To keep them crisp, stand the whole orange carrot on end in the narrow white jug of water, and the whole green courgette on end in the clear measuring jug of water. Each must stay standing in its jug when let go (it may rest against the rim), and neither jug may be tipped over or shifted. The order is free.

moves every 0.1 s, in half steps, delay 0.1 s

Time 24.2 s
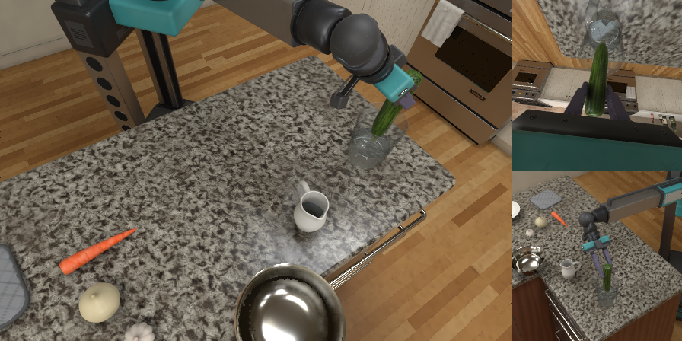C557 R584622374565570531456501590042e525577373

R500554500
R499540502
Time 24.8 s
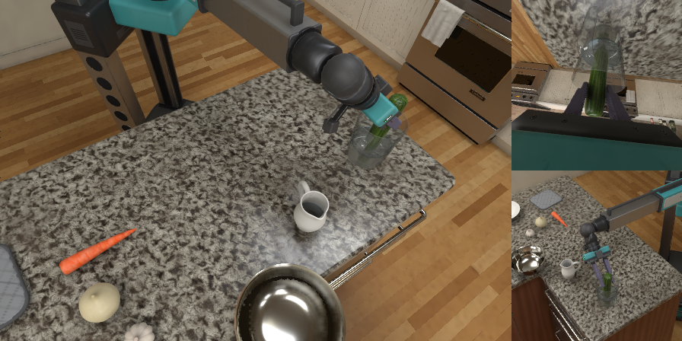C557 R584637374564570531455501590042e525590373

hold
R500500500
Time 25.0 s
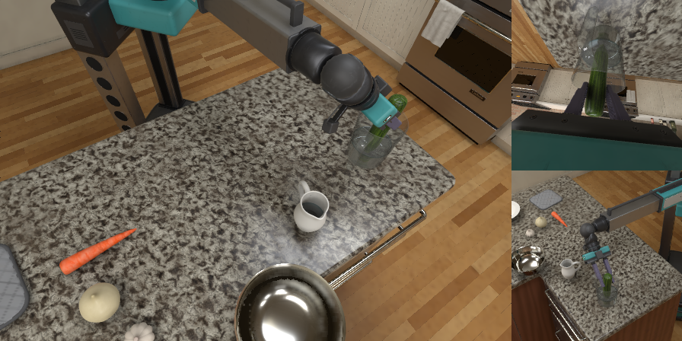C557 R584637374565570531456502590042e525590374

hold
hold
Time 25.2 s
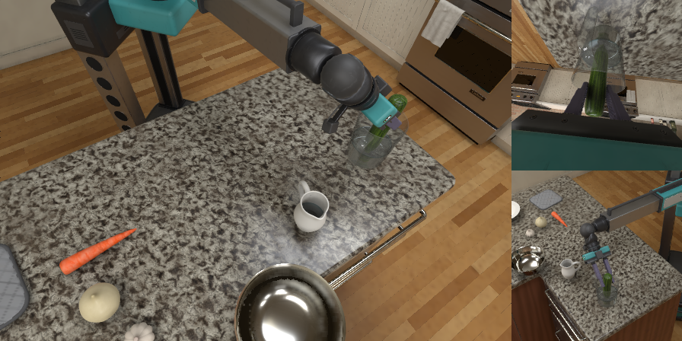C557 R584637374565570531456501590042e525590374

hold
R500498500
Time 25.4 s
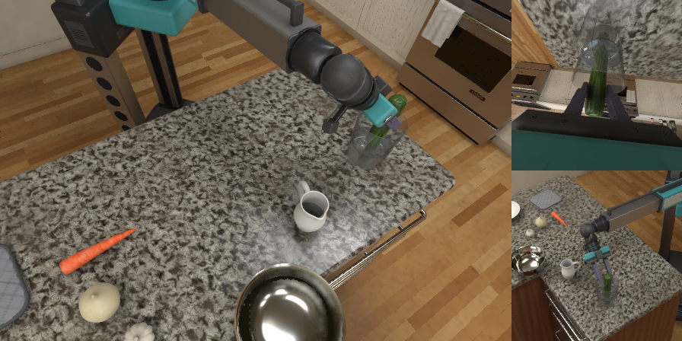C557 R584637374565570531456501590042e525590374

hold
hold
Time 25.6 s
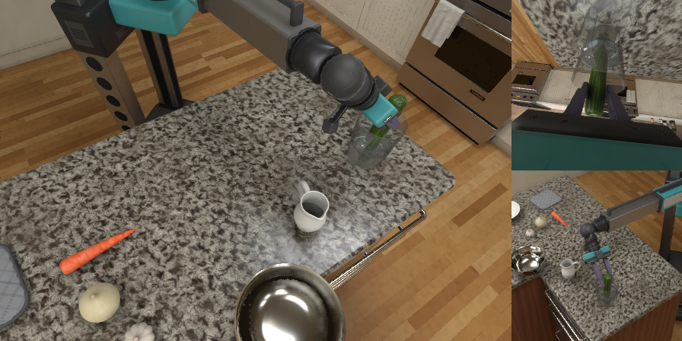C557 R584637374565570531456501590042e525590374

hold
R500500500500500500516
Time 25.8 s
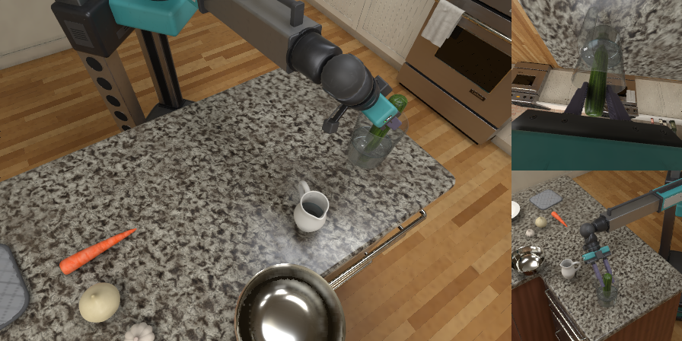C557 R584637374564570531456501590042e525590373

hold
hold
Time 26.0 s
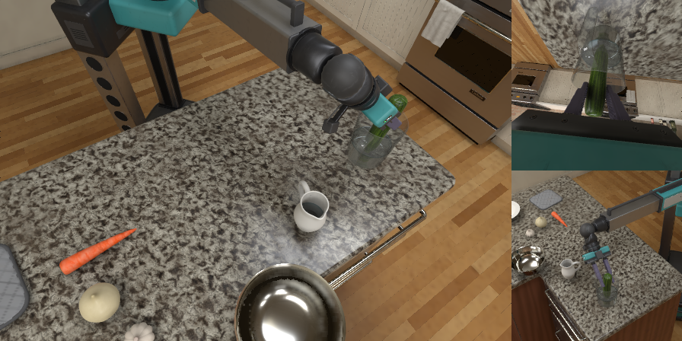C557 R584637374564570531456501590042e525590373

hold
R496496499
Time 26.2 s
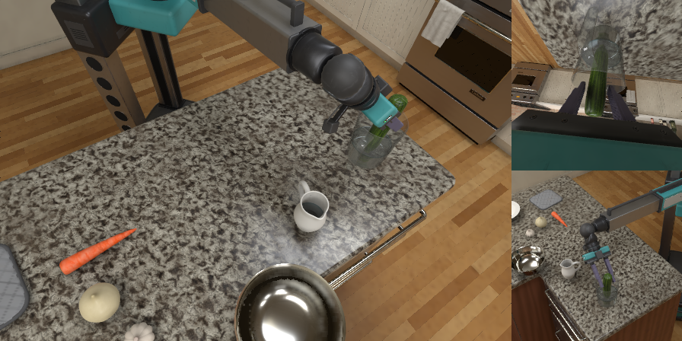C557 R584637374564570531456501590058e525590373

R483480493
R467460485
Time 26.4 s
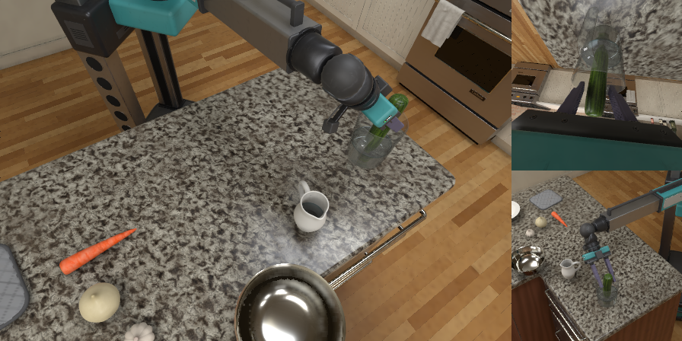C557 R583637374564570531456501590058e523589373

R447444475497500501500
R428440467492502504500
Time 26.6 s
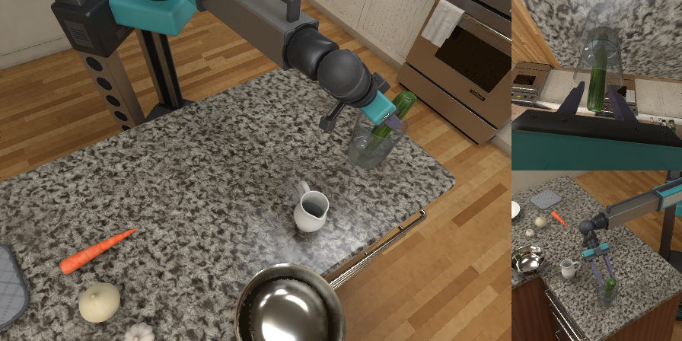C557 R579632372564570531456501590058e519584371

R411456458482502509500
R397480453474502515500
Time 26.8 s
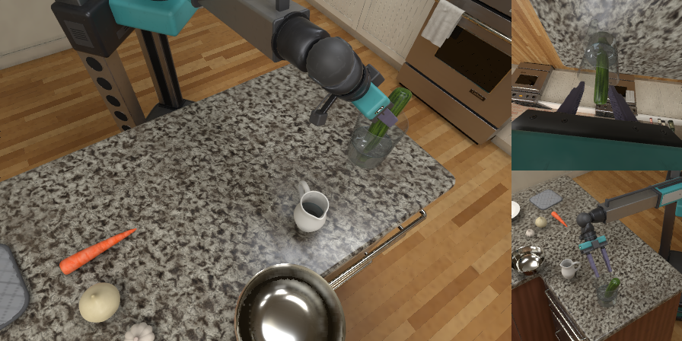C557 R571625368563572527457504590058e512577370

R391496452474502517500
R391500452476502516500
